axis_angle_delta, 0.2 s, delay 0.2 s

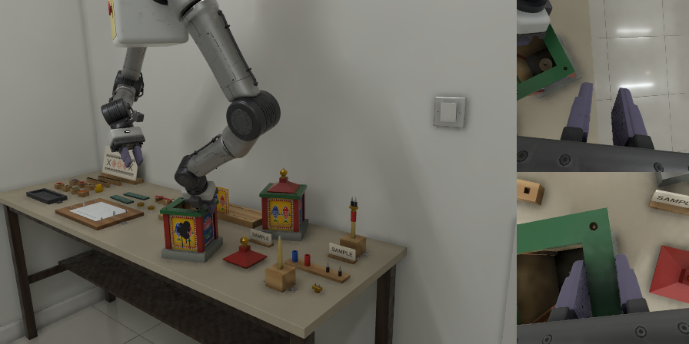R 140 5 157, 35 48 -81, 81 -59 0, 28. L -67 49 317, 18 -56 -81, -95 -30 0, 24. Base. Camera -146 -1347 610, 31 92 -24, 94 -33 -3

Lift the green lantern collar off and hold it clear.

right position: 0.0 0.0 0.2; rotation: -0.86 -0.05 -0.50 0.1; gripper: 0.1
base: 0.0 0.0 0.0
